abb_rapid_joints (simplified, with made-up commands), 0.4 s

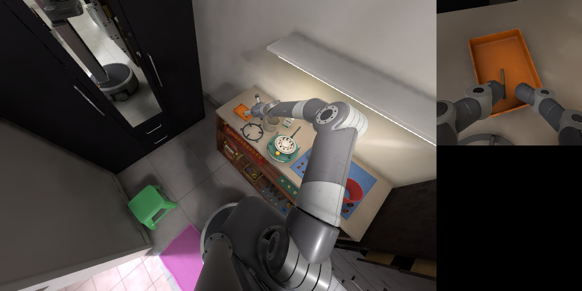R joints -12 68 28 78 40 8 0, 701 484 90, 31 61 -73, 89 -45 0, 12, tips 0 -19 175, 30 117 164, 0 17 178, -30 124 157. Torso joints 763. Base. Camera -9 198 905, 37 30 -88, 64 -77 0
MoveAbsJ [-12.0,67.6,27.5,78.0,39.7,8.3,0.2], v10, fine, tool0;
g_MoveTo 12.3;
Set_thumb [0.0,-18.8,175.4];
Set_index [30.3,117.0,163.7];
Set_middle [0.0,16.9,178.1];
Set_ring [-30.3,124.4,157.0];
Set_torso [762.6];
Set_base [0.0,0.0,0.0];

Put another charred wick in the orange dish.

MoveAbsJ [-22.8,52.2,5.6,86.8,37.9,20.4,14.7], v300, fine, tool0;
g_MoveTo 11.9;
Set_thumb [0.0,-18.9,175.4];
Set_index [30.3,124.7,156.5];
Set_middle [0.0,16.7,177.4];
Set_ring [-30.3,124.1,157.4];
Set_base [0.1,0.0,0.0];
